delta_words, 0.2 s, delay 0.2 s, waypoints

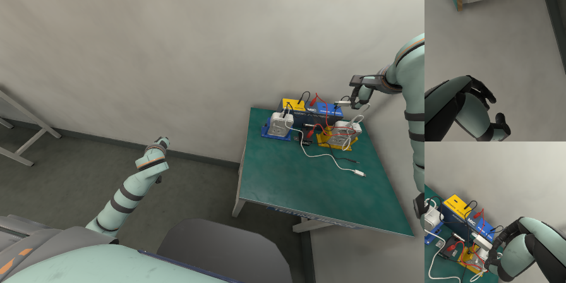R 401 313 348, 6 100 -2, 42 -1 91, 0, tips 14 32 91, 16 44 92, 5 38 53. L -250 499 352, -74 50 46, -59 -13 -80, 12, tips 14 -22 90, 14 -57 92, 5 -36 62. Base. Head 14 49. Camera 1381, -2 81 58, 100 3 0

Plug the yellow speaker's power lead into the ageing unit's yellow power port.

R left 5 away 4 tipaway 0t503518488i504483486m500500501 L left 4 down 3 away 3 tipright 1 open 1t500500500i500500500m500500500 B550586492 E497499
